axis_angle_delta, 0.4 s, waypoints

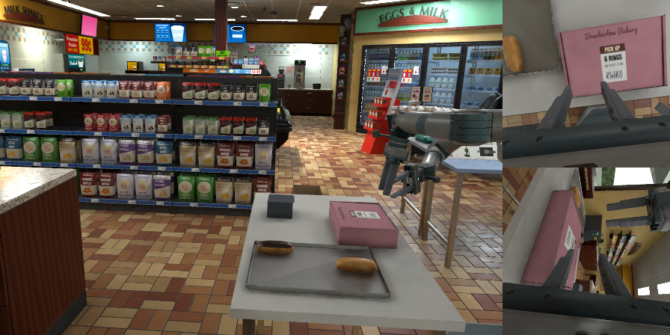R 516 -106 156, 72 67 -16, 21 0 98, 50. L 601 89 206, 17 0 -98, 1 -100 0, 60. Base. Camera 983 1612 630, 7 -97 -23, -100 -8 2

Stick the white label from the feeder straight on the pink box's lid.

done
